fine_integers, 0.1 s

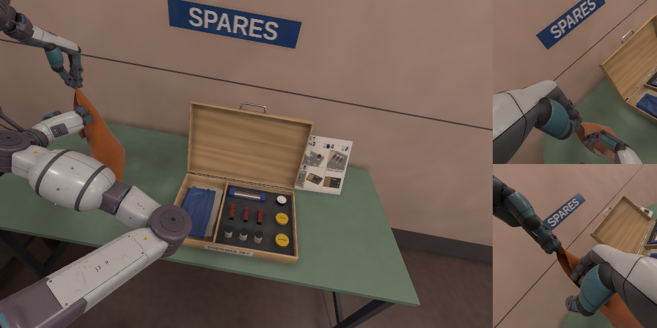R 606 278 440, 48 84 -26, 87 -50 1, 37, tips 21 29 153, 30 87 154, 6 87 154. L 647 254 547, 0 1 -100, -98 -18 0, 0, tips 21 -54 152, 31 -66 156, 7 -52 149. Base. Camera 296 -562 928, 67 31 -67, 52 -84 13
60559,27765,43983,-18163,-10621,-14023,3741,2138,2908,15348,2976,8694,15432,563,8686,15446,64697,25391,54718,-24112,20079,86,0,2118,-5426,15203,3126,-6647,15610,675,-5163,14920,0,0,0

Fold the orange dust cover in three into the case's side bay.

60599,27637,43996,-18164,-10621,-14024,3746,2130,2958,15283,2974,8704,15435,561,8694,15507,64691,25398,54723,-24107,20090,86,53,2684,-8833,13424,2754,-3458,14148,676,-4900,14738,11,-7,1
